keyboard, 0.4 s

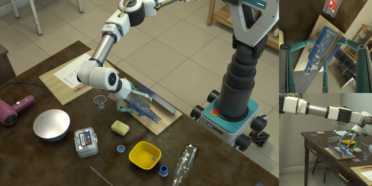R -38 1033 898, 38 84 38, 61 -54 59, 94, tips 0 -56 200, 45 26 199, -46 26 199. Camera 1087, -2 74 67, 100 3 0

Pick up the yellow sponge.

> a16 r41 s18 k5 e6 j7 x2 thumb 0 4 0
